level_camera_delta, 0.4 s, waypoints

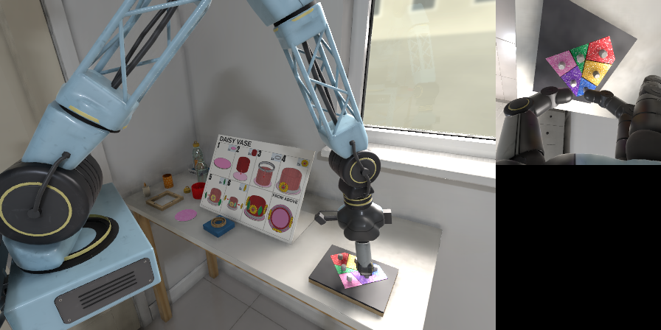R 264 503 539, 20 98 2, 32 -8 94, 17, tips 0 -21 157, 30 117 164, 0 19 160, -30 121 160. Camera 1326, -2 38 92, 100 6 0

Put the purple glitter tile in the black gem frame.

R473451546511499467501t500500500i500508493m500499500r500503498
